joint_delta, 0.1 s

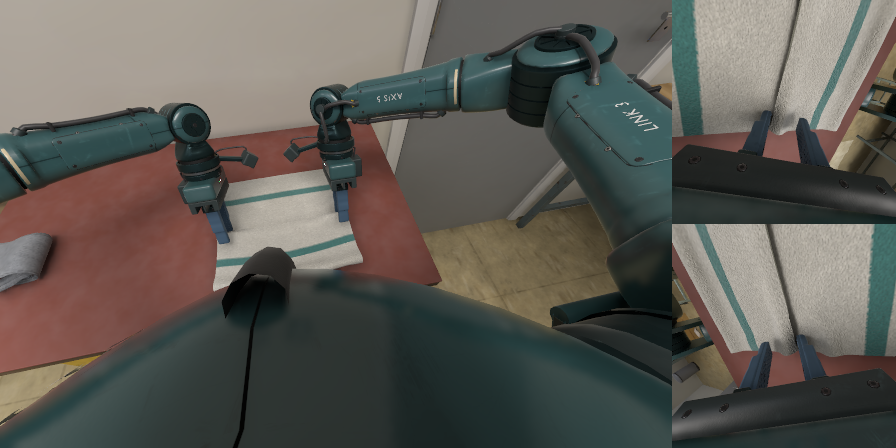R joints 88 21 -110 77 -66 84 -38, 429 -97 219, -42 0 -91, 91 0 -42, 34. L joints 81 30 -99 81 104 -91 -39, 427 144 220, -42 0 -91, -91 -1 42, 34. Torso joints 364. Base. Camera 98 -15 674, 55 -12 -83, -21 -98 0

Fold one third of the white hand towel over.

R535514507532482490521501 L535512506531486505521501 B500500500
